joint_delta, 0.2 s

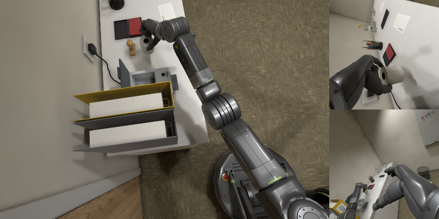R joints 78 55 -17 137 73 -67 103, 411 -109 442, 21 93 -32, 96 -14 23, 96, tips 15 -12 123, 21 106 124, 4 106 125, -13 107 122, -28 104 102. L joints 84 18 8 31 -23 -59 -24, 743 542 121, -6 58 -81, -100 -10 0, 36, tips 15 -12 124, 15 -82 125, 6 -46 62, -10 -42 56, -22 -42 50. Torso joints 164. Camera 252 487 801, 25 3 -97, -13 -99 -6

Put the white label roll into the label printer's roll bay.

L519494470512402394658484t501488499i502512499m500500500r500500501l500500500
